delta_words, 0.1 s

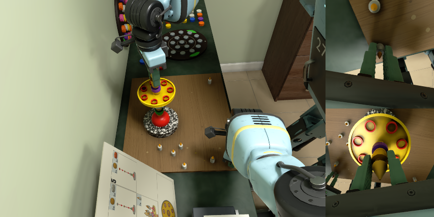R -65 474 515, 0 100 0, -37 0 93, 26. L 166 683 338, 0 100 0, 52 0 85, 13. Base. Camera 1535, -6 77 64, 100 8 0

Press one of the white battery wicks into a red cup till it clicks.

R right 1 away 1 cw 30 close 26 L right 0 close 13 B500500500
